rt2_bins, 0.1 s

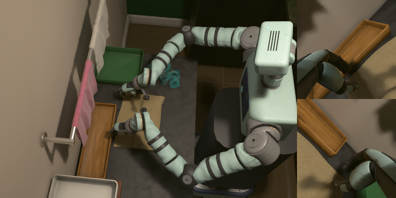R 587 -74 57, 1 1 -100, 100 -5 1, 29, tips 13 19 104, 18 60 105, 3 60 105. L 595 115 55, 1 -1 -100, -100 -1 -1, 29, tips 13 -18 104, 18 -60 105, 3 -60 105. Base. Camera 439 671 1471, 3 -46 -89, -100 -9 2

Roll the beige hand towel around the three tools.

0 129 128 122 128 128 128 162 128 128 128 128 128 128 128 128 128 129 128 122 128 128 129 163 128 128 128 128 128 128 128 128 128 128 128 128
